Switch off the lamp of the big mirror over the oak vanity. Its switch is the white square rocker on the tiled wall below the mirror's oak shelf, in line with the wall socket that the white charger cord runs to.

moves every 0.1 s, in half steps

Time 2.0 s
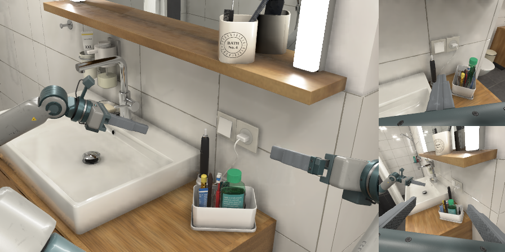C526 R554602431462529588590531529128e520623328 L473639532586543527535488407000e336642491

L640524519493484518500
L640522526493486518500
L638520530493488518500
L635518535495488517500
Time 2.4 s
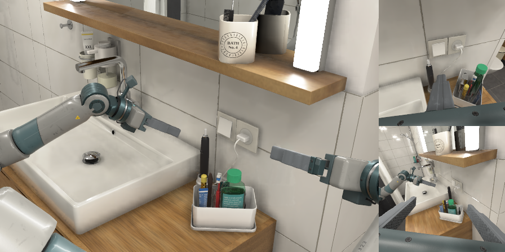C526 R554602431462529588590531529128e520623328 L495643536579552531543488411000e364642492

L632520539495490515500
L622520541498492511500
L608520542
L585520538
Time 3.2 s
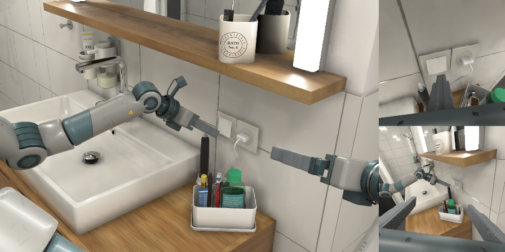C526 R554602431462529588590531529128e519623328 L522648546575557534548490413000e395631492

L498500502500500500500
hold
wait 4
L494496499
L492496500
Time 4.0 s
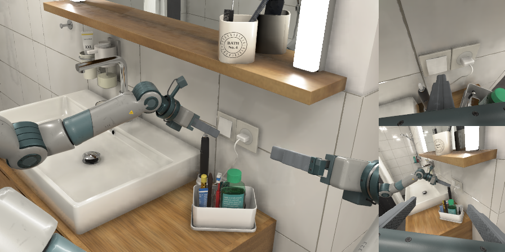C526 R554602431462529588590531529128e519623328 L522648546575557534548490413000e395631492

hold
hold
hold
L498498500
L507506505
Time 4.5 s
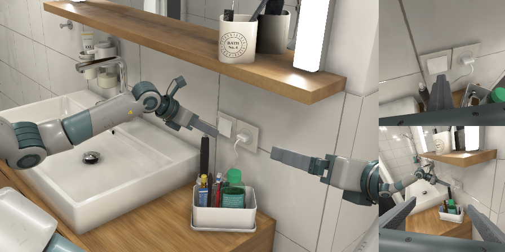C526 R554602431462529588590531529128e519623328 L521648546575557534548490413000e394631492

L516512511
L523516516
L526514517
L522510518
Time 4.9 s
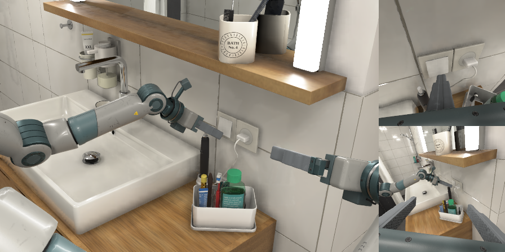C526 R554602431462529588590531529128e519623328 L525651549575557534548489413000e398629492

L520504517
L515500515
L513498514
L513496514
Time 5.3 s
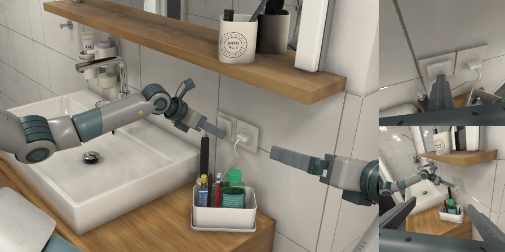C526 R554602431462529588590531529128e519623328 L527652551575558534548490413000e401627492

hold
hold
L508496509
hold
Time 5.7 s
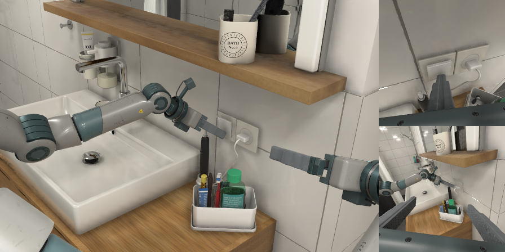C526 R554602431462529588590531529128e520623328 L527652551574558533547489413000e401626492

hold
L491494496
L469490479502500498520
L439478457
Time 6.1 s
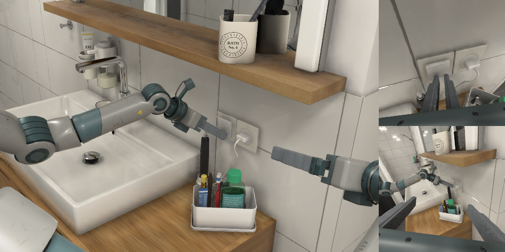C526 R555602431462529588590532529128e520623328 L527651550575558533547489412012e400627492

L405466439500498498540
R491494498 L386454427500500498540
L381446425500500500540
R496498499 L385446433500500500540
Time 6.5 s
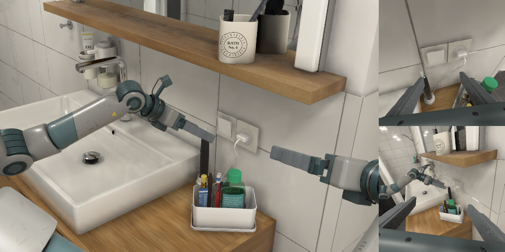C526 R554602431462529588590531529128e520623328 L512645540575557534548489413089e385636492

L397450441500500500539
L417458451
L435464462
L459476476
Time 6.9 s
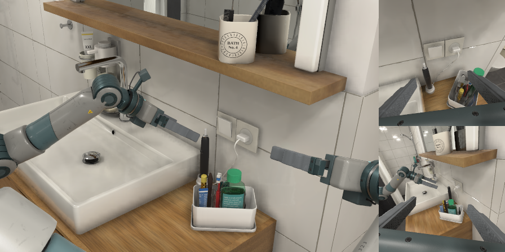C526 R554602431462529588590531529128e520623328 L497638531575557534548490413128e374640492

hold
hold
L494498499
hold
hold
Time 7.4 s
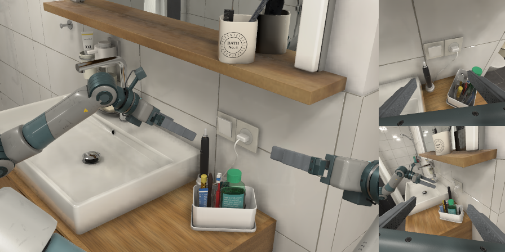C526 R554602431462529588590531529128e520623328 L495637530575557534548489413128e372640492

hold
hold
hold
hold
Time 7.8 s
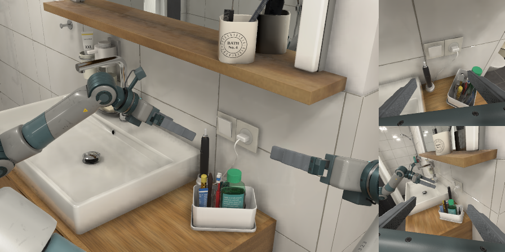C526 R554602431462529588590531529128e520623328 L495637530575557534548489413128e372640492

hold
hold
hold
hold
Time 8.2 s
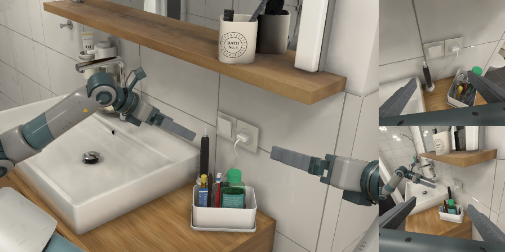C526 R554602431462529588590531529128e520623328 L495637530575557534548489413128e372640492

done
